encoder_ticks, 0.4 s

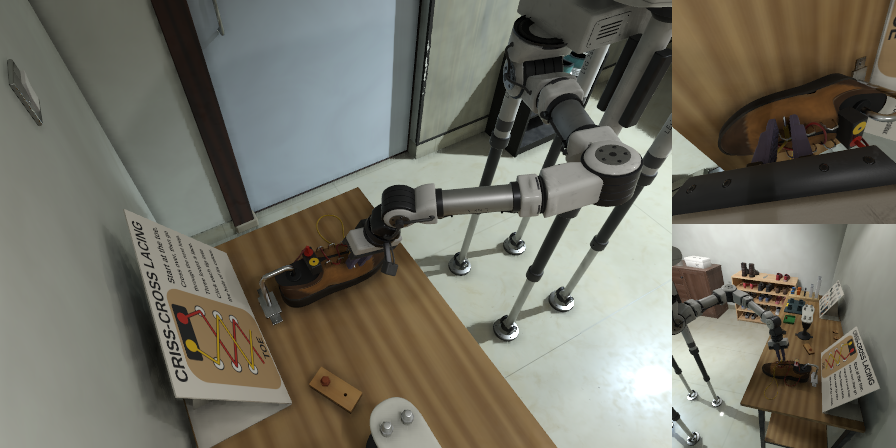R joints -76 96 99 105 83 58 -119, 760 156 882, 32 -23 -92, 95 7 31, 18. Torso joints 634. Camera 981 686 1734, -20 -59 -78, -92 39 -6
1178,3138,3169,3242,2993,2703,699,18,634

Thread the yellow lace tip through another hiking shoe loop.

1178,3138,3169,3242,2993,2703,699,0,634
